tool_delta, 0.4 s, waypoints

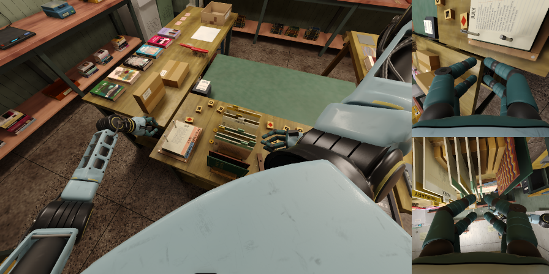R 258 522 274, -76 59 26, -40 -12 -91, 13, tips 19 -14 131, 19 14 131, -19 14 131, -19 -14 131. L -275 590 401, 33 80 51, -14 57 -81, 11, tips 19 13 131, 19 -14 131, -19 -14 131, -19 14 131. Base. Head -30 60. Camera 739, 0 87 50, 100 0 0

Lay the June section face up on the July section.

R533481546506516486499t500500500i500499500m500499500r500500500 L500500500500500500501t500500500i500500500m500500500r500500500 B500500500
